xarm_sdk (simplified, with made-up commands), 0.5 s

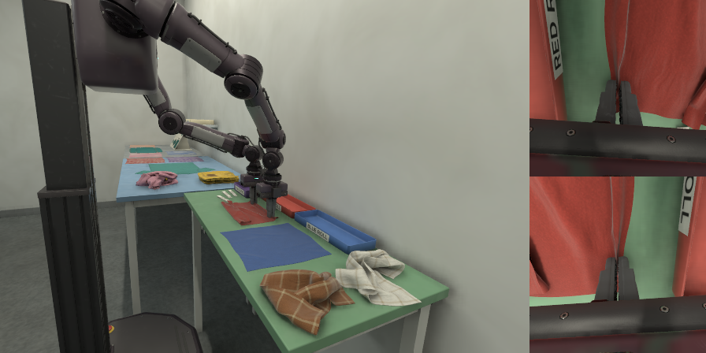R 517 -72 13, 0 1 -100, 100 0 0, 2. L 521 100 13, 1 0 -100, -100 0 -1, 4. Base. Camera 60 -936 365, 43 88 -21, 90 -43 3
right.set_servo_cartesian([516.6, -71.7, 13.2, 179.9, -0.3, 89.8])
right.set_gripper_position(17)
left.set_servo_cartesian([520.7, 99.5, 13.3, -179.5, 0.0, -90.2])
left.set_gripper_position(31)
base.move(0.0, 0.0, 0.0)

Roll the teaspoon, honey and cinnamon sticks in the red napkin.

right.set_servo_cartesian([512.5, -71.7, 18.9, 180.3, -0.2, 89.8])
right.set_gripper_position(42)
left.set_servo_cartesian([518.2, 100.5, 20.1, -179.8, 0.2, -90.2])
left.set_gripper_position(47)
base.move(-0.1, -0.2, 0.0)
